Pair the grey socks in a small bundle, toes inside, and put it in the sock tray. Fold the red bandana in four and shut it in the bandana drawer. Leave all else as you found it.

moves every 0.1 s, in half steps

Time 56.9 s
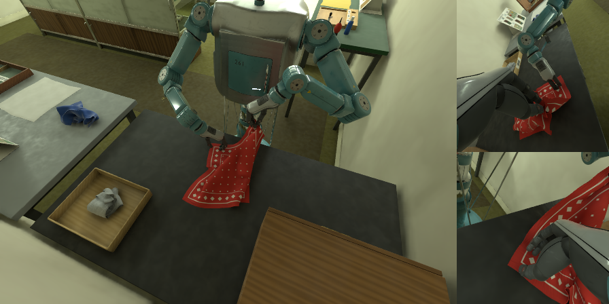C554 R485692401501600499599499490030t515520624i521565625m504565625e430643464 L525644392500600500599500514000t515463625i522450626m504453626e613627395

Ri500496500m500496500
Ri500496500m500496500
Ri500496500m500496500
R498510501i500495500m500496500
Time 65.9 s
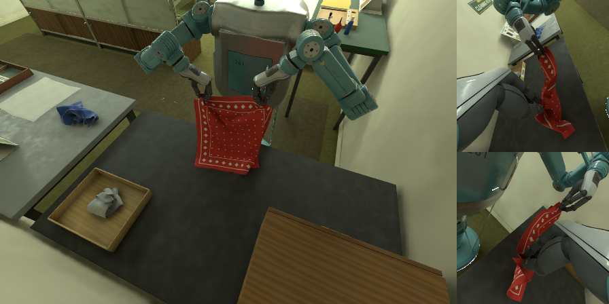C554 R474627416501600499596499473000t515533624i521548625m505548625e411619465 L529616395500600500600500507000t515463625i522450626m504453626e609614386

R479402522501510502500 L514438504500502500500
R478402523500510500500 L514438504500504500500
R478402523500510500500 L514438504
R479406522501508502500 L514440504500504500500e497454490
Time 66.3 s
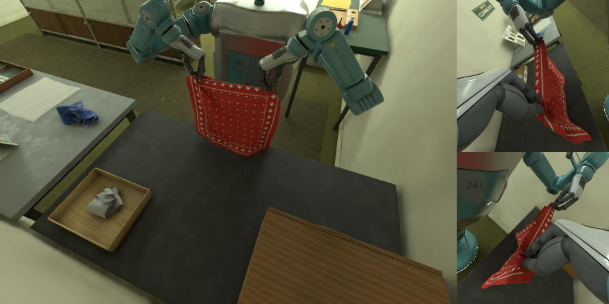C554 R469606421501600499594499466000t515533624i521548625m505548625e408607463 L532602396499600500600501505000t515463625i522450626m504452626e606605383

R484424518501506502500 L513452503e506452495
R489444514500506500500 L510466502502502499500e507466497
R492470509 L506482501t501488497i498508497e502480499
Lt501487496i498510496
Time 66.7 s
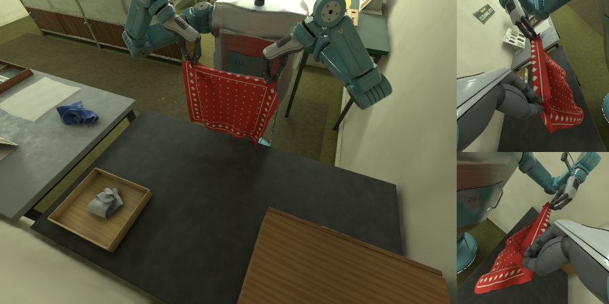C554 R467596423500600499593499462000t515534624i521548625m505549625e407599462 L534596396500600501600500503000t515463625i522449626m504451626e607598382

Lt501489497i498508497
Lt501488496i499510496
Lt501486495m500506497
Lt501485495i498511496
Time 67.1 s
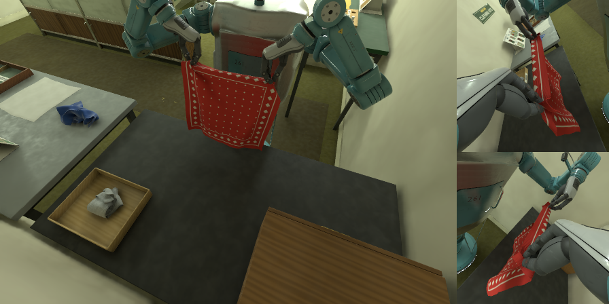C554 R467596423500600499593499463000t515534624i521548625m505549625e407599462 L534596396500600501600500503000t516462625i523449626m504453626e607598382

Lt501486495i498510496
Rm500495498 Lt501491497i498508497m501501499
Lt501492497
Li499508497
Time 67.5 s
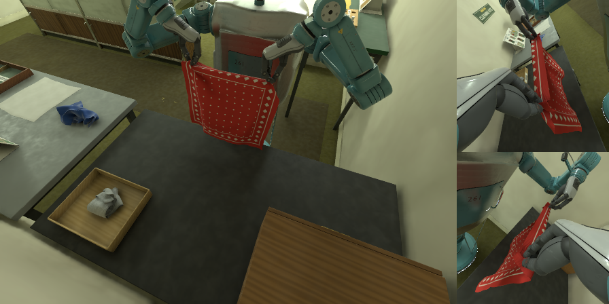C554 R467596423500600499593499463000t515534624i521548625m505549625e407599462 L534596396500600501600500503000t515462625i521448626m505455624e607598382

Lt501492498
hold
hold
hold
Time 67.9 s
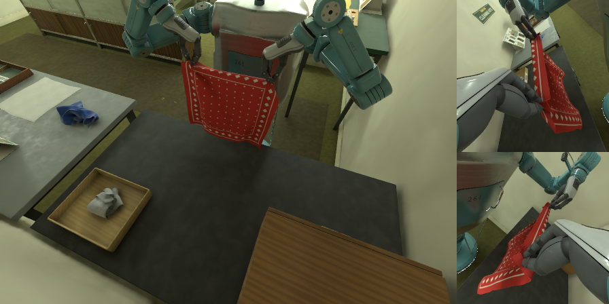C554 R467596423500600499593499463000t515534624i521548625m505549625e407599462 L534596396500600501600500503000t515461625i522448626m505455624e607598382

hold
hold
hold
hold
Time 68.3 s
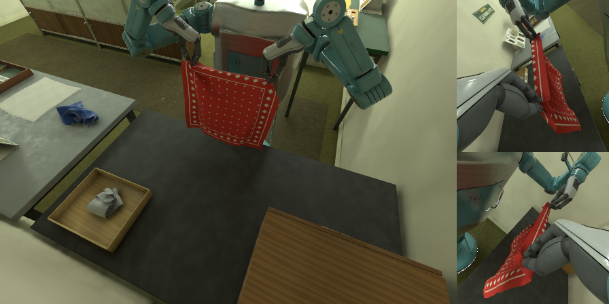C554 R467596423500600499593499463000t515534624i521548625m505549625e407599462 L534596396500600501600500503000t515461625i522448626m505455624e607598382

hold
hold
hold
hold
